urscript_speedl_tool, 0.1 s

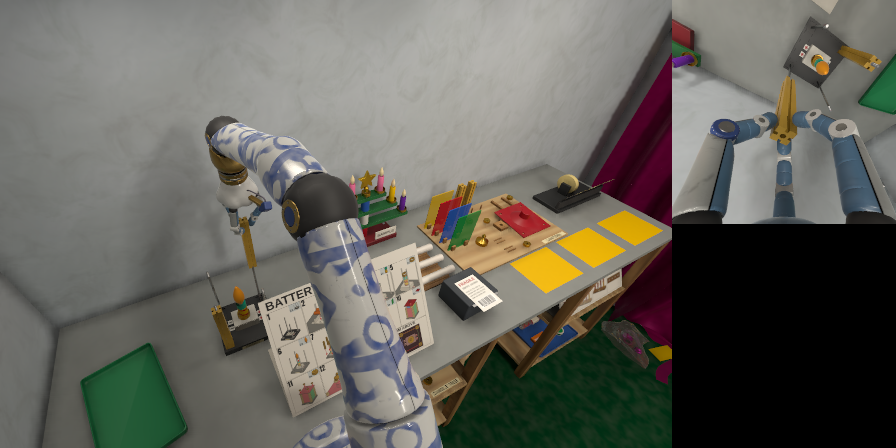R -230 531 629, -7 99 13, -91 -1 -43, 21, tips 0 -17 146, 17 10 146, -16 10 146. Base. Camera 858, 0 65 76, 100 0 0

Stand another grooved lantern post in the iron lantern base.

speedl(in_tool([0.000, 0.001, 0.014, 0.00, 0.00, 0.00]), a=5)
rq_move(244)
set_thumb([0.000, 0.000, 0.000])
set_index([0.000, 0.000, 0.000])
set_middle([0.000, 0.000, 0.000])
set_base([0.000, 0.000, 0.00])
